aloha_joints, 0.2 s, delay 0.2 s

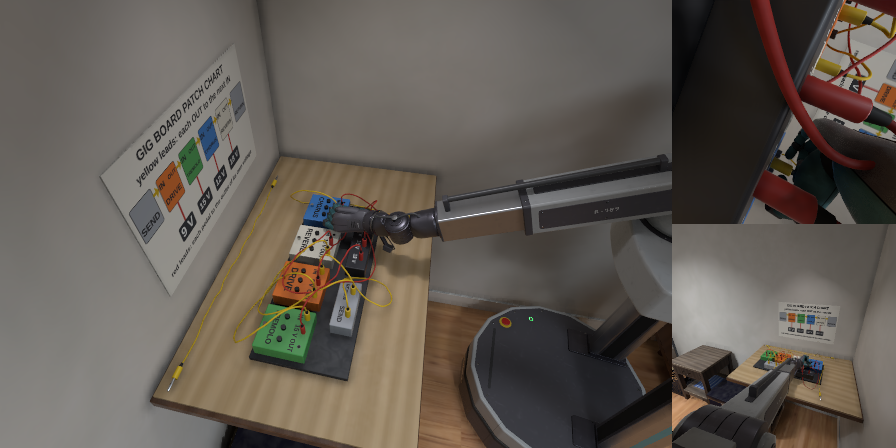R joints -12 68 168 -99 -25 29, 839 47 85, 58 -75 -34, 79 61 -1, 9, tips 17 28 104, 17 68 105, 6 36 86, -9 32 79, -18 32 70. Torso joints 695. Base. Camera 548 820 902, 25 -64 -72, -94 -35 -1
[-0.206, 1.195, 0.168, -1.723, -0.430, 0.501, 0.10, 0.017, 0.028, 0.104, 0.017, 0.068, 0.105, 0.006, 0.036, 0.086, -0.009, 0.032, 0.079, -0.018, 0.032, 0.070, 0.695, 0.000, 0.000, 0.000]

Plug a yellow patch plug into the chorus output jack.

[-0.209, 1.208, 0.161, -1.730, -0.433, 0.512, 0.09, 0.017, 0.027, 0.103, 0.017, 0.068, 0.105, 0.006, 0.037, 0.087, -0.009, 0.032, 0.078, -0.018, 0.032, 0.070, 0.695, 0.000, 0.000, 0.000]
